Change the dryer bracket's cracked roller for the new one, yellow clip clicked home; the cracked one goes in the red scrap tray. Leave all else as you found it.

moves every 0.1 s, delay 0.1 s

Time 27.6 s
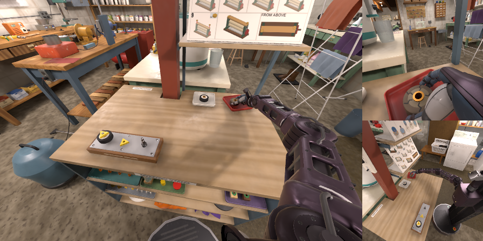C544 R580610408447569549567500574059t513503604i520574605m506574605r491536547l482535543e583568303 E485544

R499489499t500496500m499510500r500499504l500499504
R498481499m500503500l500499503
R498470498m500498500r500498503
R497462498500501500500t499501500r500498503l500500501
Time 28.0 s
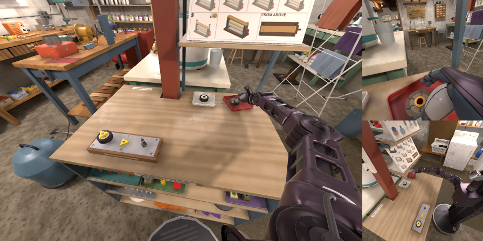C544 R580605408447569549567500574074t513497604i520582605m505584605r492535551l482533546e584566303 E485544

R486461497500503501500l500500501
R473467496500506501500r500500502l500500501
R460480494501509501500l501500501
R451492494502511502500r500501501l501500501
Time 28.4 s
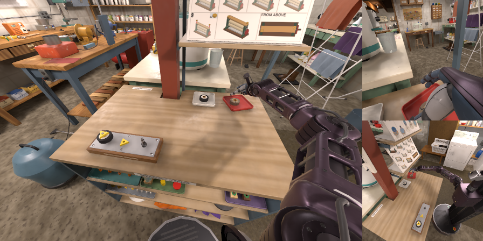C544 R573590407449569552571500570071t512498604i520582605m505582605r492533554l481533548e587560301 E485544

R446498494503512502500i500499500r500501501l500500501e491503508
R446500494503512502500l500500501e485503514
R448503496503511502500l500500501
R451508499502510502500
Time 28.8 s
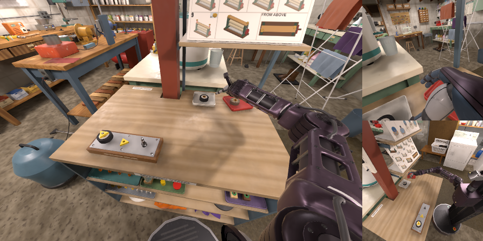C544 R552589405457566562582500557071t512498604i520581605m505582605r492534555l482533549e584560304 E485544

R461516504501508501500l500500501
R472521507501505500500
R484519508
R492513505500501500500
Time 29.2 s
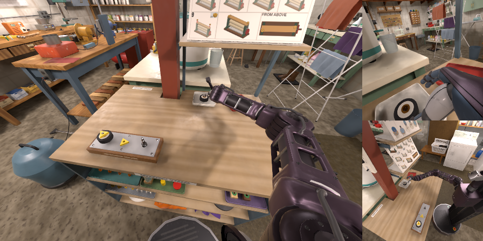C544 R538596408463564567587500549071t512498604i520581605m505582605r492534555l482533550e574565311 E485544

R497506502
hold
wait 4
R500498499
hold
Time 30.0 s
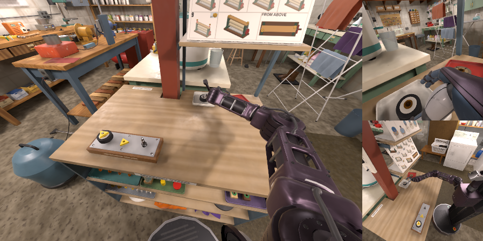C544 R537599409463564567588500548071t512498604i520581605m505582605r492534555l482533550e570567313 E485544

hold
hold
R497505505
R494512511
R491517515
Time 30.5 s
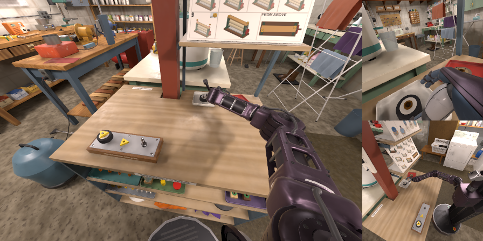C544 R536599410463564567588500548071t512498604i520581605m505582605r492534555l482533550e569568313 E485544

R492518515
R494516511
R495512507
R497506502
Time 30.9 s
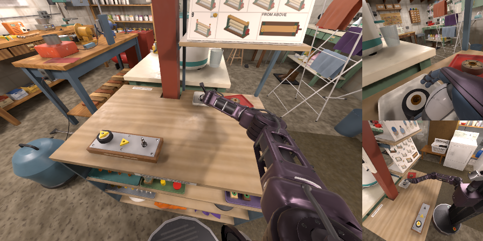C544 R534607416463564567588500548071t512498604i520581605m505582605r492534555l482533550e561571316 E485544

hold
R500499499
hold
hold
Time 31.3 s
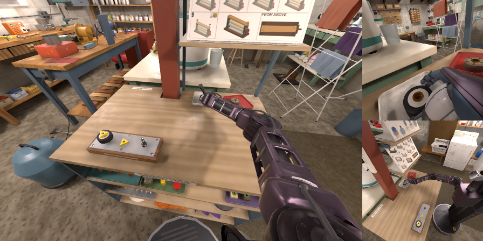C544 R533609417463564567588500548071t512498604i520581605m505582605r492534555l482533550e559572317 E485544

Rt500505500i500494500m500495500
hold
Rt500505500i500495500m500495500
Rt500505500i500495500m500495500
Rt500505500i500494500m500495500
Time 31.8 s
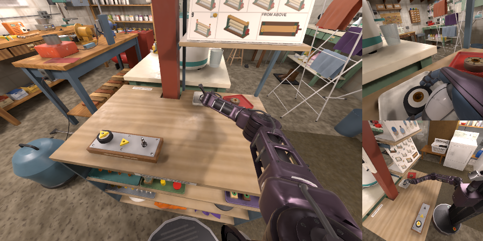C544 R533609417463564567588500548061t512502604i520575605m505577605r492534555l482533550e559572317 E485544

Rt500505500m500495500
Rt501500500i499500500m500495500
Rm500498500
Rt500506500i499497500
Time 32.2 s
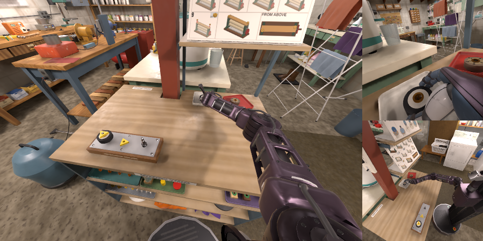C544 R533609417463564567588500548054t513505604i520572605m505572605r492534555l482533550e559572317 E485544

Rt500514500i500493500m500496500r500500498l501500498
Rt500518499i500492500m500494499
Ri500492500m500493499r500500497
R500496499i499491500m500492499l501500498
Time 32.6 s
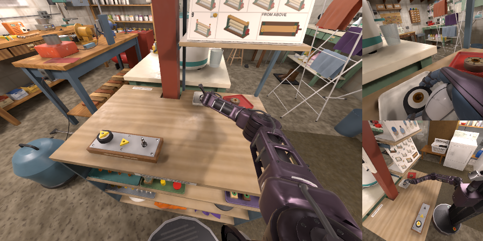C544 R533609417463564567588500548052t513506605i520571605m505572605r492534554l482533548e559572317 E485544

R500490499r500500498
R500483499r500500498l500500498e504490501
R499478499e505487500
R499479499t502516499r500500498l500500498
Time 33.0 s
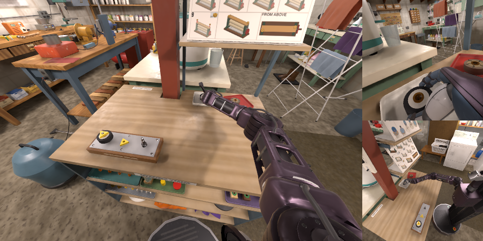C544 R533606417463564567588500548052t512507605i520571606m505571605r492534552l483533546e560570317 E485544

R499483499
R499490499r500500498l500501498
hold
hold
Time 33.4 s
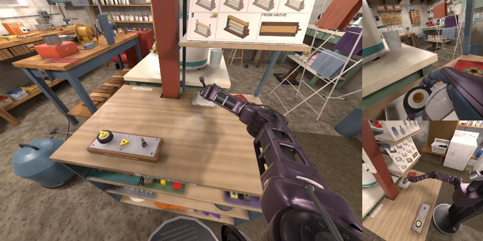C544 R533599417463564567588500548052t513506605i520571606m505571605r492533550l482533544e561567317 E485544

Rr500501499l500501499
hold
R499498498
R495497493500497500500
R490496486500493500500r500501499
R482495476500488500500
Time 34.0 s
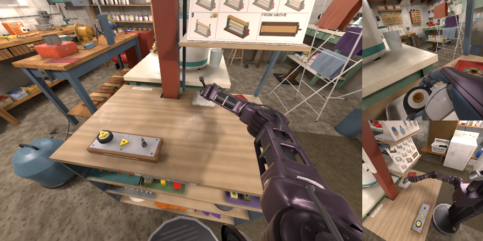C544 R532599416462564567587500549052t513506605i520571606m505571605r492534548l482535543e562567317 E485544

R476493469500484500500
R472493465500482500500e525494487
R471493464500480500500
R470492463500480501500
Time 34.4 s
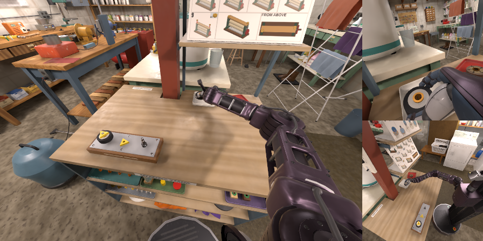C544 R525597407452564560577500563052t513506605i520571606m505571605r492535547l482535543e571566312 E485544

R470492463500480501500
R470493463500480500500
R470493464500480500500
R470493464499480500500
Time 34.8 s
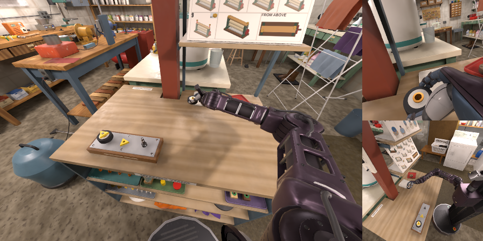C544 R511594390435564542554500584052t513506605i520571606m505571605r492535547l482535543e578565308 E485544

R469492464499480500500e507492496
R469492464500480500500e504493498
R469492463500480500500e504494498
R470493464500480500500e501494500
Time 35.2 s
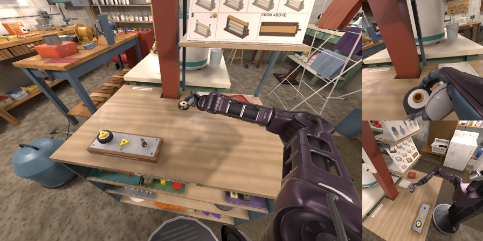C544 R498591375427564523529500596052t513506605i520571606m505571605r492535547l482535543e581563307 E485544

R469493464500480500500e499492502
R469492464500480500500e497495503
R469492464499481500500e494496505
R469492464500481500500e491494507
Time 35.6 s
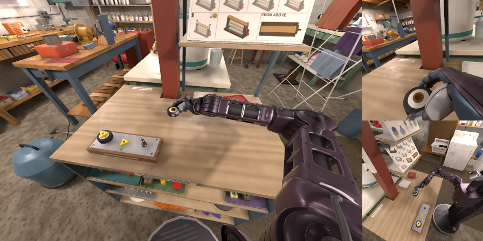C544 R487589361423564504505500600052t513506605i520571606m505571605r492535547l482535543e580560307 E485544

R469493464500480500500e490493508
R468493464500480500500e489493509
R469492465500481500500e487492510
R469492465500481500500e484492511
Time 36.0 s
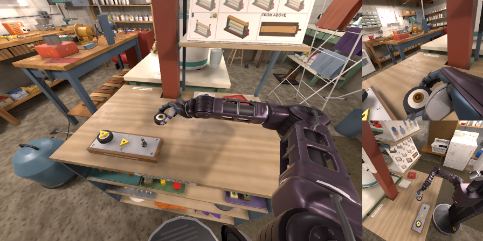C544 R473585344426564480474500597052t513506605i520571606m505571605r492535547l482535543e576558311 E485544

R469493465500481500500e481491512
R472499468499483500500
R477504474500486500500
R486509484500491500500
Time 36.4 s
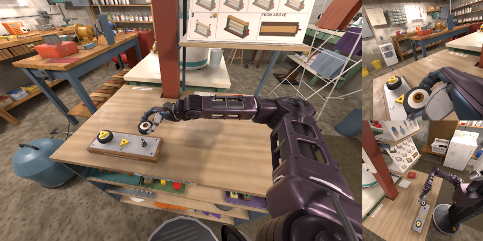C544 R461583330433564462450500587052t513506605i520571606m505571605r492535547l482535543e569555316 E485544

R494512492
R498509497
hold
hold
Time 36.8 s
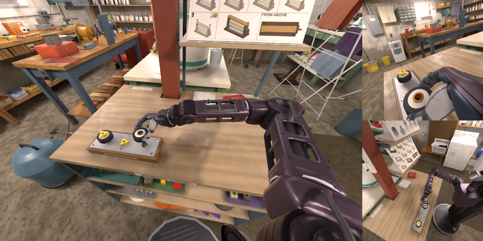C544 R457587325437564456443500582052t513506605i520571606m505571605r492535547l482535543e565557317 E485544

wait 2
R500501499
R500504499
R500507499
R499509499
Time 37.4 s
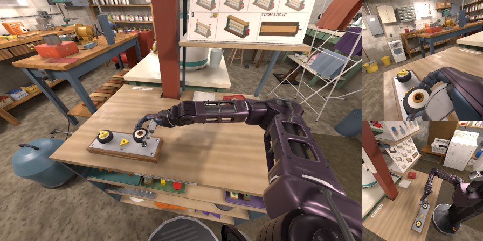C544 R458588325437564457444500583052t513506605i520571606m505571605r492535547l482535543e565558317 E485544

R499512499
R499513499
R500514499
R500514499
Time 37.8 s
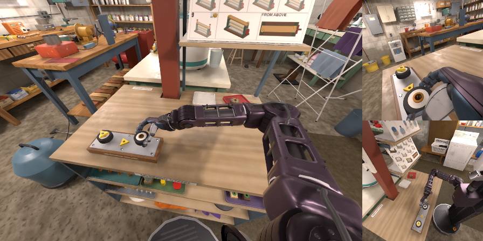C544 R457593325437564456443500582052t513506605i520571606m505571605r492535547l482535543e565561317 E485544

R499513499
R499510499
R499506499
hold
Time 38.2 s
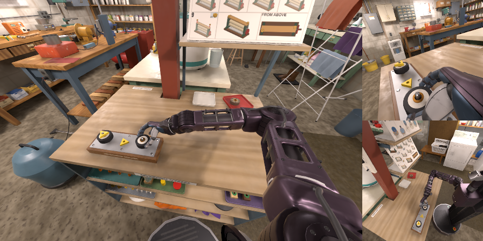C544 R457598325437564456444500583052t513506605i520571606m505571605r492535547l482535543e565564316 E485544

hold
Rt500512499i499494499m500495499r500501500
R499501499t500504500i500498500m500498500
R499500499t500499500i500501500m500501500r500499500
Rt500497500i500503500m500503500r500499500
R499499499t500495500i500505500m500505500
R499497499t500494500i500506500m500507500r500500503l500499503
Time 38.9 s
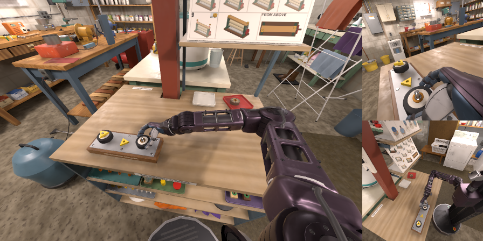C544 R457599325437564457444500583057t513504605i520573605m506573605r492535547l482535543e565565316 E485544

R500490499501500499500t500497500m500505500r500499503
R499481499502500497500r500499506l500498505
R497473499504500495500l500500503e494476505
R494470499506500492500l500500502
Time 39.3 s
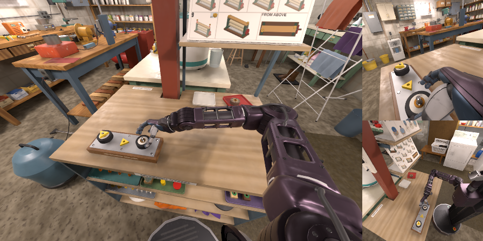C544 R457593325438566458444500583066t513500605i520578606m506579605r492534552l482533547e565562317 E485544

R489477499508501489500r499500502l501500502
R484486499509502486500
R481495500510502485500l500500501
R480499501510502484500r500500501l500500501
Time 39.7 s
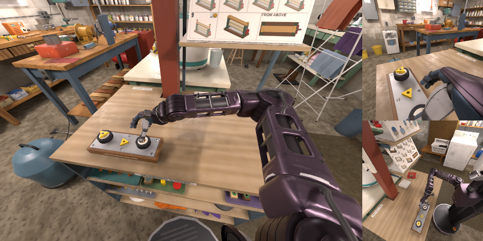C544 R453586326450580467445500584066t513500605i520579606m506579605r491534555l482533549e557552320 E485544

R480501500510502485500
R479501500510501485500
R479502500510501485500
R479502500510502484500e457478499
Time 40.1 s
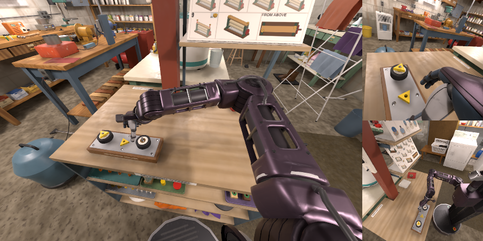C544 R445587327469593480447500585066t513500605i520579606m506579605r491534556l482533550e542544323 E485544

R480502500510502484500
R480502500509501485500
R482502500508501487500
R485501499507501489500e467485491
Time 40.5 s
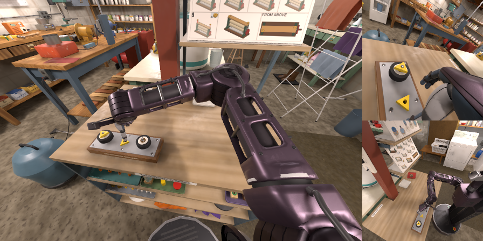C544 R438588328489599493448501586066t513500605i520579606m506579605r491534556l482533550e524537322 E485544

R489501499505501492500e474482490
R492500499504501495500e482486492
Re491494496
R499500499501500499500
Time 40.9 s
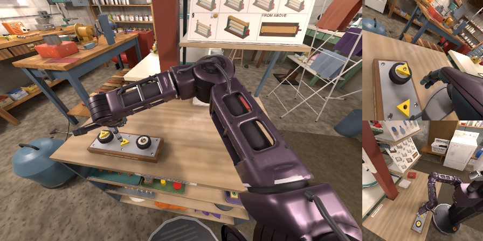C544 R435589328499600499450500586066t513500605i520579606m506579605r491534556l482533550e513531319 E485544

hold
hold
hold
R500506500t500512500i500489500m500488500
R501514500
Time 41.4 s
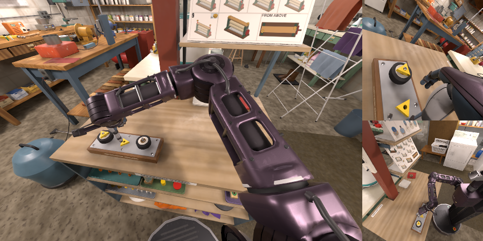C544 R434589328500600500450500586066t513500605i520578606m506579605r491534556l482533550e512531318 E485544

R501519500500501500500t500511500i500490500m500488500
R500521499t500503500m500495500
R499520499t500503500i500495500m500496500
R499518499t500503500
